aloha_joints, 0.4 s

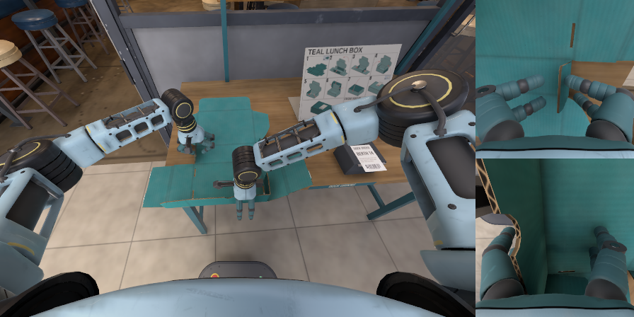R joints 99 13 -124 109 85 -57 91, 362 -19 792, 4 0 -100, 100 7 4, 112, tips 19 -66 131, 19 66 131, -19 66 131, -19 -67 130. L joints 70 36 -78 86 75 -82 -38, 530 147 839, 6 -9 -99, -7 99 -9, 23, tips 19 19 109, 19 -21 109, -19 -20 109, -19 37 120. Torso joints 664. Base. Head 0 54. Camera 123 1 1355, 58 0 -81, 0 -100 0
[1.216, 0.628, -1.368, 1.499, 1.301, -1.434, -0.655, 0.21, 0.019, 0.019, 0.109, 0.019, -0.021, 0.109, -0.019, -0.020, 0.109, -0.019, 0.037, 0.120, 1.723, 0.230, -2.166, 1.902, 1.488, -0.995, 1.588, 1.00, 0.019, -0.066, 0.131, 0.019, 0.066, 0.131, -0.019, 0.066, 0.131, -0.019, -0.067, 0.130, 0.664, 0.000, 0.000, 0.000, 0.000, 0.948]

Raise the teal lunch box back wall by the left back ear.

[1.262, 0.342, -1.384, 0.865, 1.463, -1.669, -0.996, 0.08, 0.019, 0.011, 0.109, 0.019, -0.013, 0.109, -0.019, -0.012, 0.109, -0.019, 0.037, 0.119, 1.702, 0.228, -2.163, 1.865, 1.530, -1.000, 1.535, 1.00, 0.019, -0.066, 0.131, 0.019, 0.063, 0.133, -0.019, 0.062, 0.133, -0.019, -0.066, 0.132, 0.664, 0.000, 0.000, 0.000, 0.001, 0.948]
